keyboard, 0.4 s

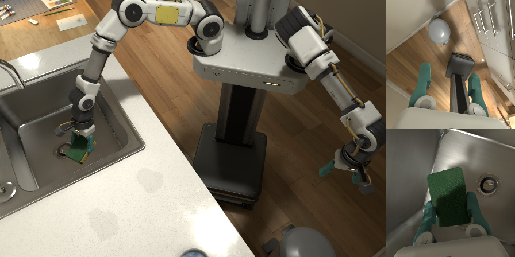R -378 945 614, -19 94 -29, -90 -4 44, 57. L 412 764 404, 0 100 0, -97 0 23, 72. Camera 1828, 1 81 59, 100 -2 0

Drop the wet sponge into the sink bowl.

R> d1 r7 w1 z15
